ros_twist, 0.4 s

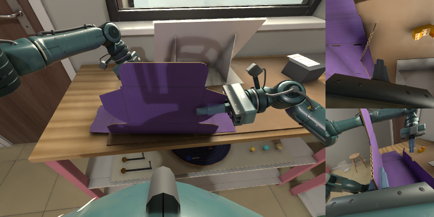R 389 -103 138, 0 97 -26, 100 0 1, 2. L 579 88 74, -9 -42 -90, 96 -28 3, 0. Base. Head 0 46. Camera 109 0 429, 70 0 -72, 0 -100 0

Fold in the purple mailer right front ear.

right_twist: {linear: {x: 0.000, y: 0.000, z: 0.000}, angular: {x: 0.00, y: 0.00, z: 0.00}}
right_gripper: {position: 0.000}
left_twist: {linear: {x: 0.016, y: 0.057, z: -0.023}, angular: {x: 0.18, y: -0.58, z: -1.41}}
left_gripper: {position: 0.000}
cmd_vel: {linear: {x: 0.000, y: 0.000}, angular: {z: 0.000}}
head: {pan: 0.00, tilt: 0.00}
